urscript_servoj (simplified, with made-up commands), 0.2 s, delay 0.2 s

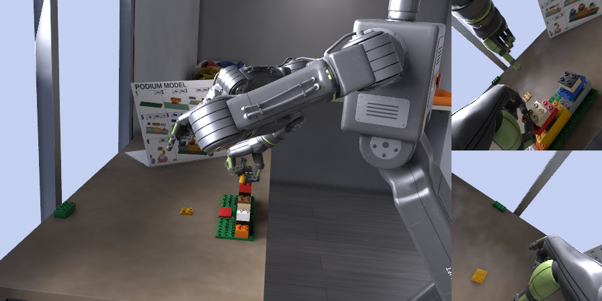R joints 69 15 -83 92 36 -76 68, 518 39 901, -1 1 -100, 98 21 -1, 72, tips 15 -12 123, 15 106 124, 6 43 74, -10 41 66, -21 39 59. L joints 62 31 -101 131 17 -96 104, 349 60 853, 4 -3 -100, -100 -3 -4, 5, tips 18 -32 107, 19 -58 105, 7 -45 63, -10 -43 56, -22 -42 51. Torso joints 444. Base. Camera -128 1256 1293, 39 -88 -27, -91 -42 6
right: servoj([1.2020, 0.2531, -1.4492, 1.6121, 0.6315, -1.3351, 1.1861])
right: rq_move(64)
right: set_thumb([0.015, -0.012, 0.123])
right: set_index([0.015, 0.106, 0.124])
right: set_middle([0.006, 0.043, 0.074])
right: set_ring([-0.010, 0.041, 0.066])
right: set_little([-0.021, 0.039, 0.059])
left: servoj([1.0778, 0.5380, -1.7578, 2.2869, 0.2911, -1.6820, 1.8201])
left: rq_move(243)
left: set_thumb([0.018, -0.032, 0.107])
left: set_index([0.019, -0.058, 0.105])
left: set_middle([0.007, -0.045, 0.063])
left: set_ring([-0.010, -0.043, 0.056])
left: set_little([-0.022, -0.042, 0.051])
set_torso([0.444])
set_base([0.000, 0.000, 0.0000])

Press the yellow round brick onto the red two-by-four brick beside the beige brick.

right: servoj([1.2028, 0.2530, -1.4486, 1.6121, 0.6326, -1.3356, 1.1856])
right: set_index([0.016, 0.106, 0.124])
right: set_middle([0.006, 0.043, 0.075])
left: servoj([1.0925, 0.5414, -1.7689, 2.2953, 0.2994, -1.6805, 1.8317])
left: rq_move(255)
left: set_thumb([0.019, -0.045, 0.100])
left: set_index([0.021, -0.046, 0.102])
left: set_middle([0.007, -0.045, 0.062])
left: set_little([-0.021, -0.042, 0.050])
set_base([0.000, 0.000, -0.0001])
